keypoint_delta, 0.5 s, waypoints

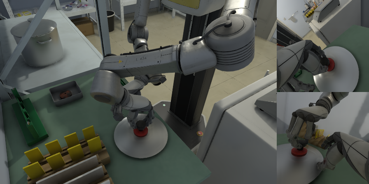R -49 589 530, -16 81 -56, -73 -48 -49, 61, tips 12 13 133, 25 90 136, 6 89 135, -11 90 131. L 7 569 465, 0 100 1, -90 0 -43, 29, tips 15 -27 134, 26 -73 135, 6 -71 135, -11 -47 60. Base. Camera 1476, 0 66 75, 100 0 0

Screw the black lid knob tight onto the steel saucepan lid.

R500504499503503503495497498t499494501r500500500 L499501501516499505490499491t500487497i499507498m501505498r499501500 B500500500
